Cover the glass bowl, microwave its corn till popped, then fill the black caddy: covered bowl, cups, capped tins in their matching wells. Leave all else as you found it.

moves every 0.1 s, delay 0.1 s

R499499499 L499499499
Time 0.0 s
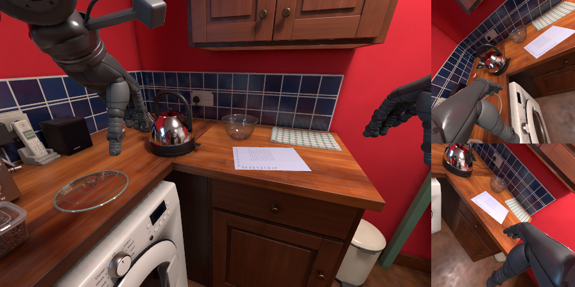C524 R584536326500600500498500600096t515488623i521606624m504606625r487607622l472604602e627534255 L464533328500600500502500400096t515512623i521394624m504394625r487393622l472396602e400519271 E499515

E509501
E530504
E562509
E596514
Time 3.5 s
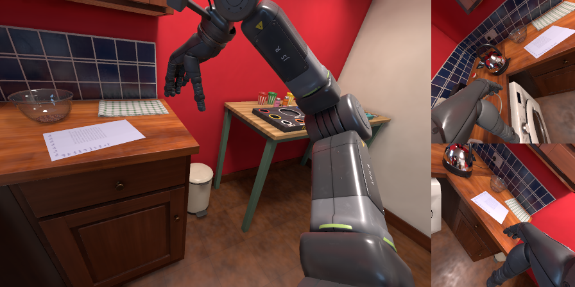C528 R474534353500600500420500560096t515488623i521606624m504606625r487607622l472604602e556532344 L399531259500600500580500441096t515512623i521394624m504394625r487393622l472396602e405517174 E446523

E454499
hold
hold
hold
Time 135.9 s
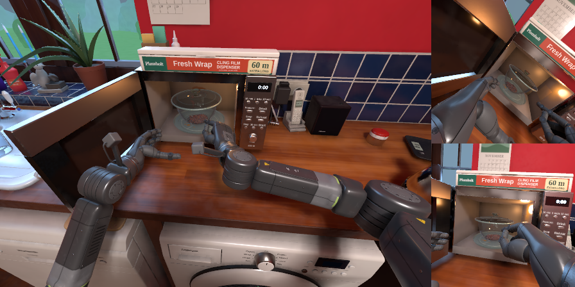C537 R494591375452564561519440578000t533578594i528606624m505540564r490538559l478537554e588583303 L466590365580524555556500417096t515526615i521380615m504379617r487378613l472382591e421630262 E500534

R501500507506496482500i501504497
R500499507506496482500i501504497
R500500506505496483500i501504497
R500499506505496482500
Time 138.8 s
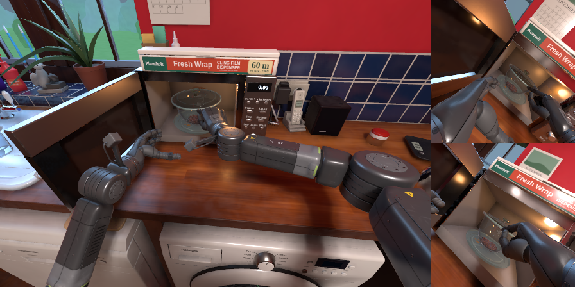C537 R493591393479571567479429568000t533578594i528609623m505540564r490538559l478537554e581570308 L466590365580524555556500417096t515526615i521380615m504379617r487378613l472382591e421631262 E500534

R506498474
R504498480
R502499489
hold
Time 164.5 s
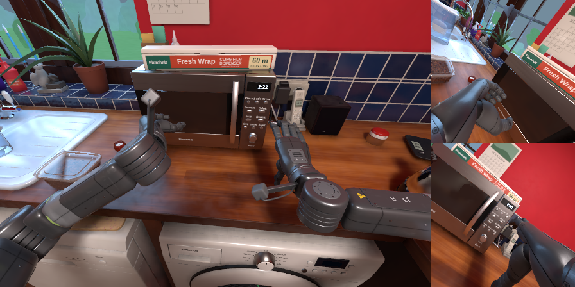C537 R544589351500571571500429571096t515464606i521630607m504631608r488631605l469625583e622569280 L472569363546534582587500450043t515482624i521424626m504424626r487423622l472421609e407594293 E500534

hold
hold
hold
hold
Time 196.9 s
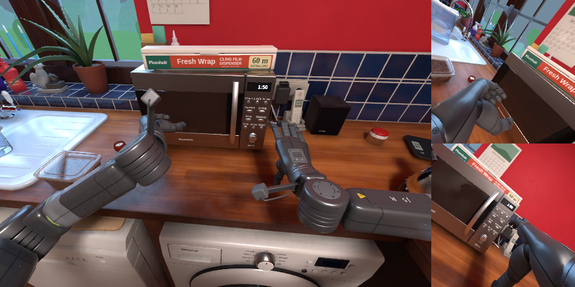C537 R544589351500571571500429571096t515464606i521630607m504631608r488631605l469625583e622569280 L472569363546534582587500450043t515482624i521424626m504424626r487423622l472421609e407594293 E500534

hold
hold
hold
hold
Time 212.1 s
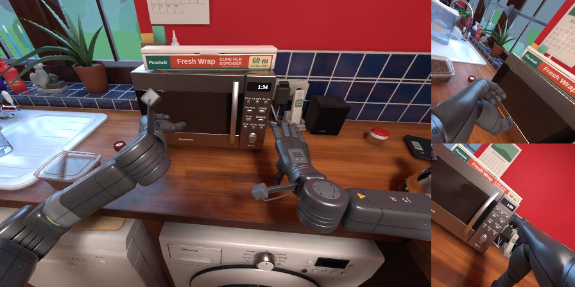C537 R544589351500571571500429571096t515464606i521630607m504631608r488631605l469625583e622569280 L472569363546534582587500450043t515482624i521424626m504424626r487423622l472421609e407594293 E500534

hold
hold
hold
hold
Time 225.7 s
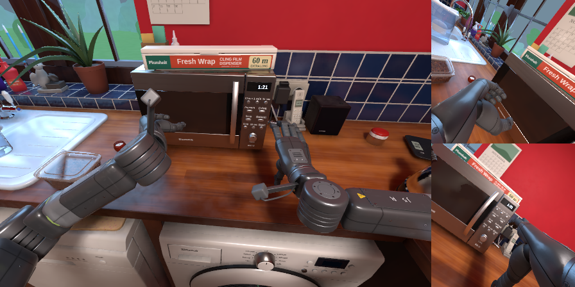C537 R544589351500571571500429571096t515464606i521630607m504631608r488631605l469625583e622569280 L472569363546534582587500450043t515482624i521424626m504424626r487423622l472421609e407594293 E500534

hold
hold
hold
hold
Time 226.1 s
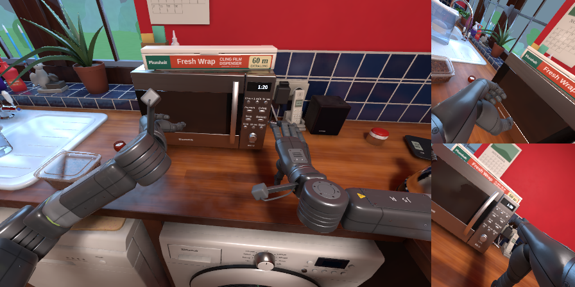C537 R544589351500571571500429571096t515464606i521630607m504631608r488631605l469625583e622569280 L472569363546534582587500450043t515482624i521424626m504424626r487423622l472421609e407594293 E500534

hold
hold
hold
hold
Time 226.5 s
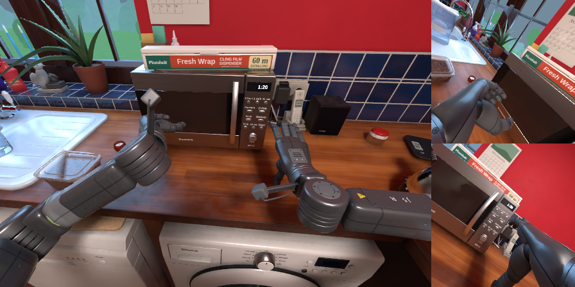C537 R544589351500571571500429571096t515464606i521630607m504631608r488631605l469625583e622569280 L472569363546534582587500450043t515482624i521424626m504424626r487423622l472421609e407594293 E500534

hold
hold
hold
hold
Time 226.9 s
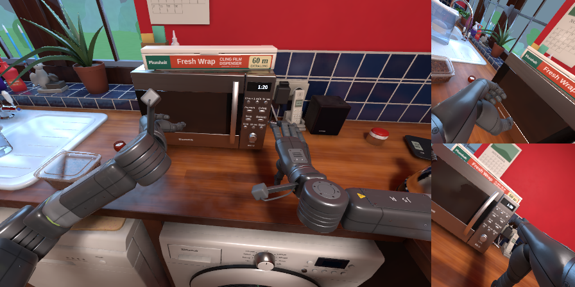C537 R544589351500571571500429571096t515464606i521630607m504631608r488631605l469625583e622569280 L472569363546534582587500450043t515482624i521424626m504424626r487423622l472421609e407594293 E500534

hold
hold
hold
hold
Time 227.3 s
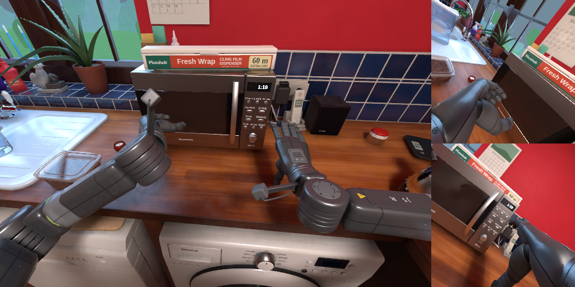C537 R544589351500571571500429571096t515464606i521630607m504631608r488631605l469625583e622569280 L472569363546534582587500450043t515482624i521424626m504424626r487423622l472421609e407594293 E500534

hold
hold
hold
hold
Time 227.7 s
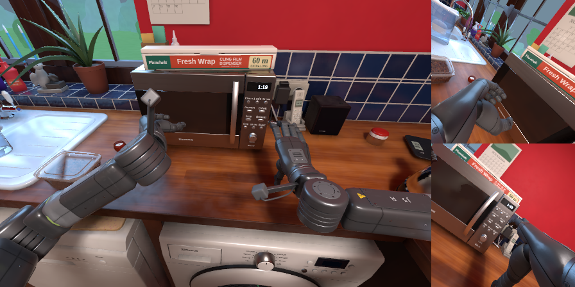C537 R544589351500571571500429571096t515464606i521630607m504631608r488631605l469625583e622569280 L472569363546534582587500450043t515482624i521424626m504424626r487423622l472421609e407594293 E500534

hold
hold
hold
hold
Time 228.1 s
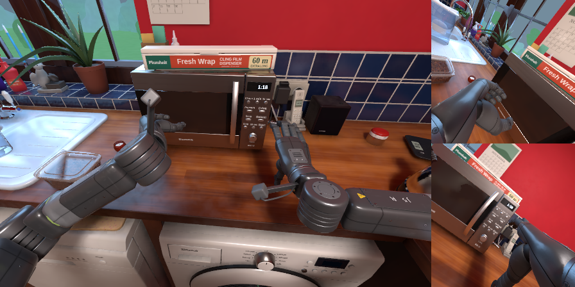C537 R544589351500571571500429571096t515464606i521630607m504631608r488631605l469625583e622569280 L472569363546534582587500450043t515482624i521424626m504424626r487423622l472421609e407594293 E500534

hold
hold
hold
hold
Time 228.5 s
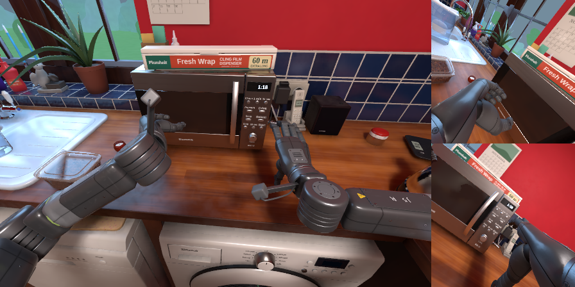C537 R544589351500571571500429571096t515464606i521630607m504631608r488631605l469625583e622569280 L472569363546534582587500450043t515482624i521424626m504424626r487423622l472421609e407594293 E500534

hold
hold
hold
hold
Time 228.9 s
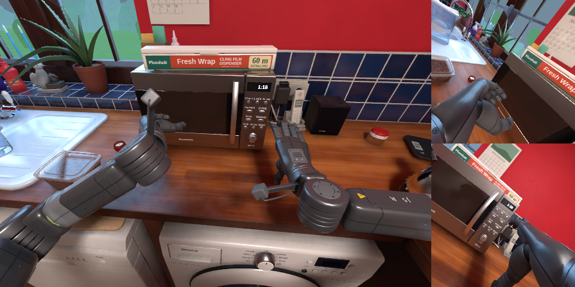C537 R544589351500571571500429571096t515464606i521630607m504631608r488631605l469625583e622569280 L472569363546534582587500450043t515482624i521424626m504424626r487423622l472421609e407594293 E500534

hold
hold
hold
hold
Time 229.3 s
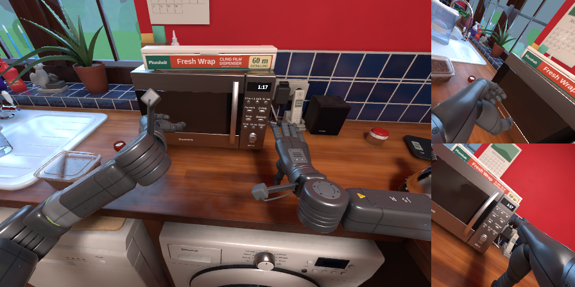C537 R544589351500571571500429571096t515464606i521630607m504631608r488631605l469625583e622569280 L472569363546534582587500450043t515482624i521424626m504424626r487423622l472421609e407594293 E500534

hold
hold
hold
hold
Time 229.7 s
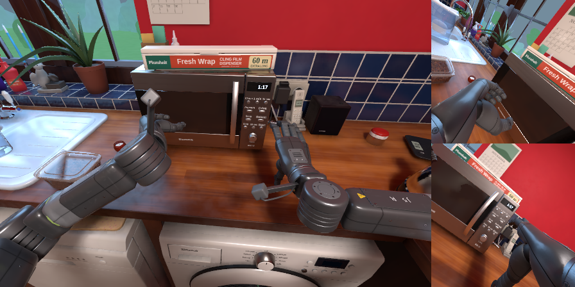C537 R544589351500571571500429571096t515464606i521630607m504631608r488631605l469625583e622569280 L472569363546534582587500450043t515482624i521424626m504424626r487423622l472421609e407594293 E500534

hold
hold
hold
hold
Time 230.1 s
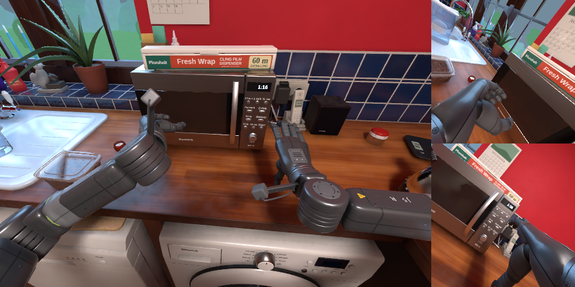C537 R544589351500571571500429571096t515464606i521630607m504631608r488631605l469625583e622569280 L472569363546534582587500450043t515482624i521424626m504424626r487423622l472421609e407594293 E500534

hold
hold
hold
hold
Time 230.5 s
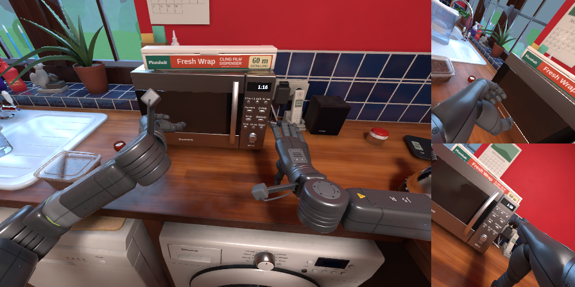C537 R544589351500571571500429571096t515464606i521630607m504631608r488631605l469625583e622569280 L472569363546534582587500450043t515482624i521424626m504424626r487423622l472421609e407594293 E500534

hold
hold
hold
hold
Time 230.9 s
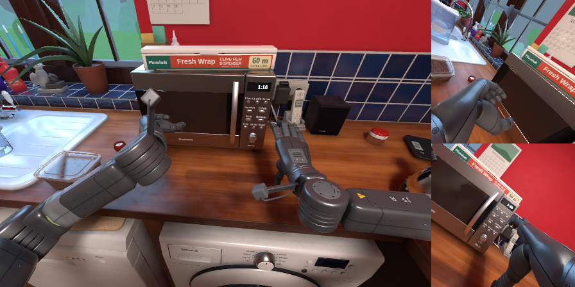C537 R544589351500571571500429571096t515464606i521630607m504631608r488631605l469625583e622569280 L472569363546534582587500450043t515482624i521424626m504424626r487423622l472421609e407594293 E500534

hold
hold
hold
hold
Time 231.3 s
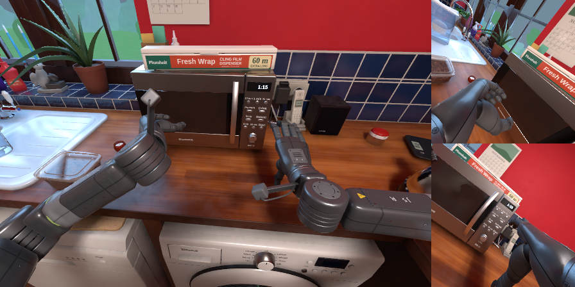C537 R544589351500571571500429571096t515464606i521630607m504631608r488631605l469625583e622569280 L472569363546534582587500450043t515482624i521424626m504424626r487423622l472421609e407594293 E500534

hold
hold
hold
hold
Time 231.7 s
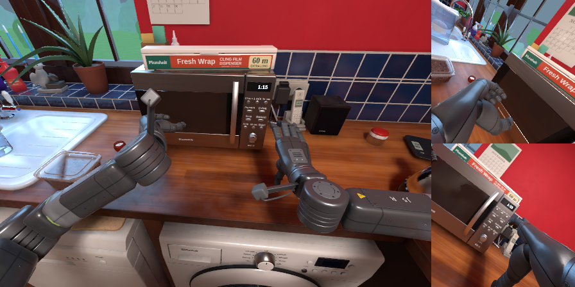C537 R544589351500571571500429571096t515464606i521630607m504631608r488631605l469625583e622569280 L472569363546534582587500450043t515482624i521424626m504424626r487423622l472421609e407594293 E500534

hold
hold
hold
hold
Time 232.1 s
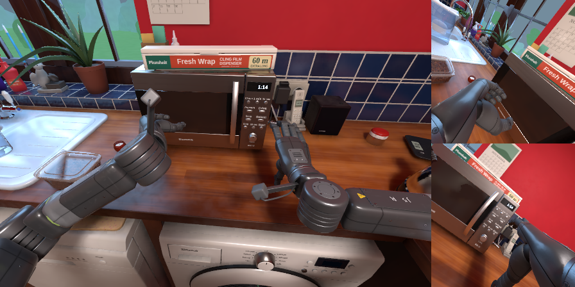C537 R544589351500571571500429571096t515464606i521630607m504631608r488631605l469625583e622569280 L472569363546534582587500450043t515482624i521424626m504424626r487423622l472421609e407594293 E500534

hold
hold
hold
hold
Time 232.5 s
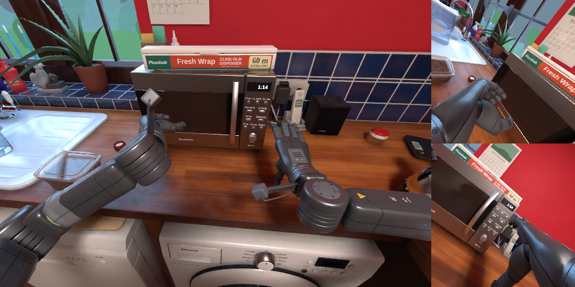C537 R544589351500571571500429571096t515464606i521630607m504631608r488631605l469625583e622569280 L472569363546534582587500450043t515482624i521424626m504424626r487423622l472421609e407594293 E500534

hold
hold
hold
hold
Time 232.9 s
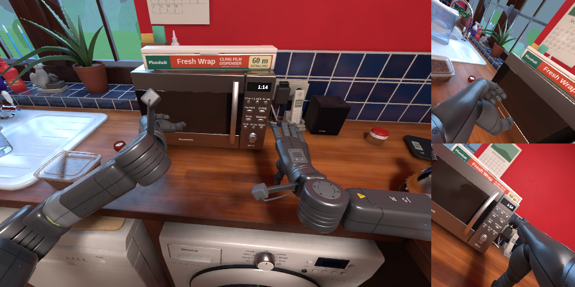C537 R544589351500571571500429571096t515464606i521630607m504631608r488631605l469625583e622569280 L472569363546534582587500450043t515482624i521424626m504424626r487423622l472421609e407594293 E500534

hold
hold
hold
hold
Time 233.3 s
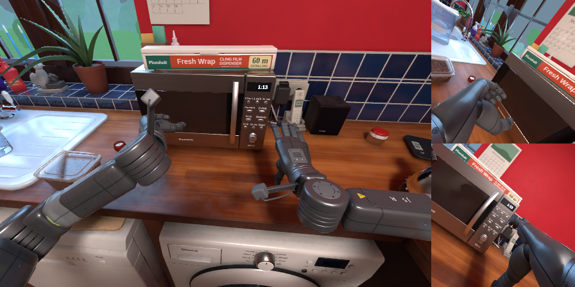C537 R544589351500571571500429571096t515464606i521630607m504631608r488631605l469625583e622569280 L472569363546534582587500450043t515482624i521424626m504424626r487423622l472421609e407594293 E500534

hold
hold
hold
hold
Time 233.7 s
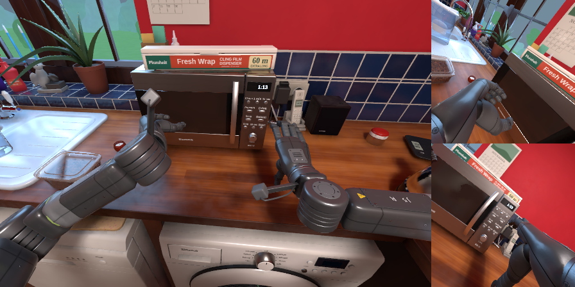C537 R544589351500571571500429571096t515464606i521630607m504631608r488631605l469625583e622569280 L472569363546534582587500450043t515482624i521424626m504424626r487423622l472421609e407594293 E500534

hold
hold
hold
hold
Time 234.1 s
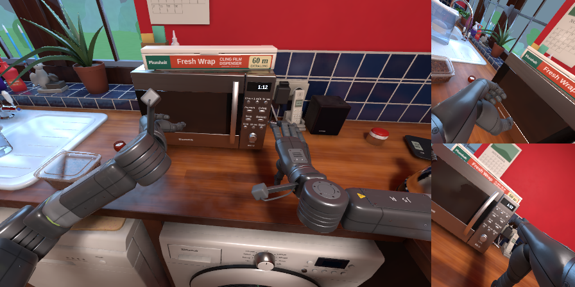C537 R544589351500571571500429571096t515464606i521630607m504631608r488631605l469625583e622569280 L472569363546534582587500450043t515482624i521424626m504424626r487423622l472421609e407594293 E500534

hold
hold
hold
hold
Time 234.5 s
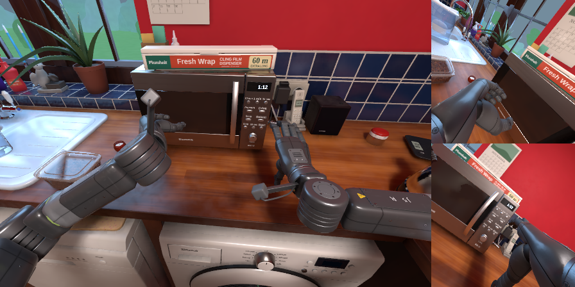C537 R544589351500571571500429571096t515464606i521630607m504631608r488631605l469625583e622569280 L472569363546534582587500450043t515482624i521424626m504424626r487423622l472421609e407594293 E500534

hold
hold
hold
hold
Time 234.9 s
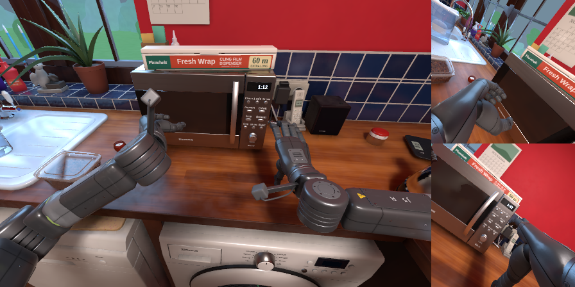C537 R544589351500571571500429571096t515464606i521630607m504631608r488631605l469625583e622569280 L472569363546534582587500450043t515482624i521424626m504424626r487423622l472421609e407594293 E500534

hold
hold
hold
hold
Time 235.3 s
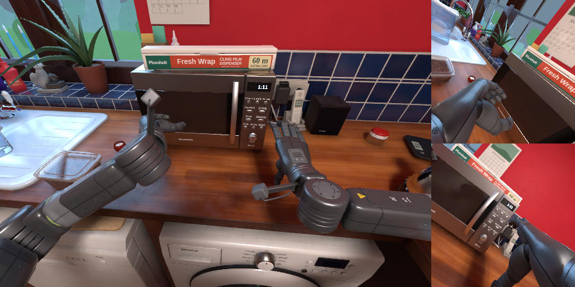C537 R544589351500571571500429571096t515464606i521630607m504631608r488631605l469625583e622569280 L472569363546534582587500450043t515482624i521424626m504424626r487423622l472421609e407594293 E500534

hold
hold
hold
hold
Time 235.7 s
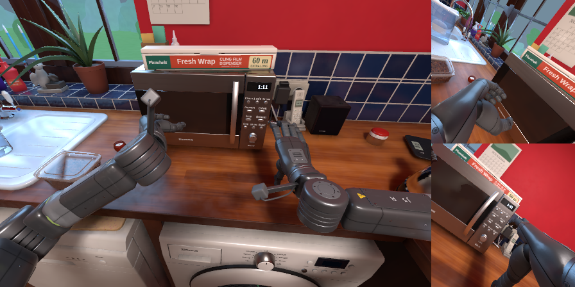C537 R544589351500571571500429571096t515464606i521630607m504631608r488631605l469625583e622569280 L472569363546534582587500450043t515482624i521424626m504424626r487423622l472421609e407594293 E500534

hold
hold
hold
hold
